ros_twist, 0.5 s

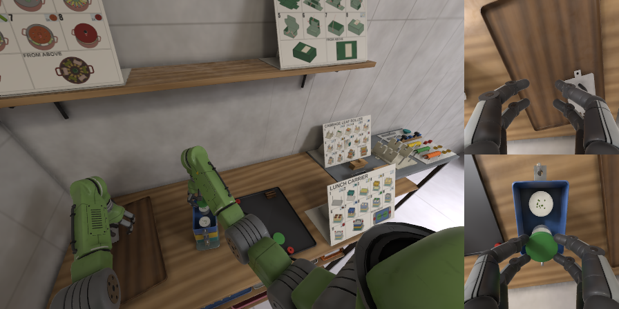R 589 -51 1039, 0 0 -100, 16 99 0, 38, tips 18 -27 146, 18 27 146, -18 27 146, -18 -27 146. L 589 290 1000, 0 0 -100, 15 99 0, 40, tips 18 28 146, 18 -28 146, -18 -28 147, -18 28 147. Base. Camera 115 -26 1693, 72 -25 -65, -32 -95 0

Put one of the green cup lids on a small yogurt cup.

right_twist: {linear: {x: 0.000, y: -0.001, z: -0.078}, angular: {x: 0.00, y: 0.00, z: 0.00}}
right_gripper: {position: 0.023}
right_thumb: {thumb_x: 0.000, thumb_y: 0.000, thumb_z: 0.000}
right_index: {index_x: 0.000, index_y: -0.002, index_z: -0.002}
right_middle: {middle_x: 0.000, middle_y: 0.000, middle_z: 0.000}
right_ring: {ring_x: 0.000, ring_y: 0.000, ring_z: -0.002}
left_twist: {linear: {x: 0.000, y: 0.000, z: 0.000}, angular: {x: 0.00, y: 0.00, z: 0.00}}
left_gripper: {position: 0.040}
left_thumb: {thumb_x: 0.000, thumb_y: 0.000, thumb_z: 0.000}
left_index: {index_x: 0.000, index_y: 0.000, index_z: 0.000}
left_middle: {middle_x: 0.000, middle_y: 0.000, middle_z: 0.000}
left_ring: {ring_x: 0.000, ring_y: 0.000, ring_z: 0.000}
cmd_vel: {linear: {x: 0.000, y: 0.000}, angular: {z: 0.000}}
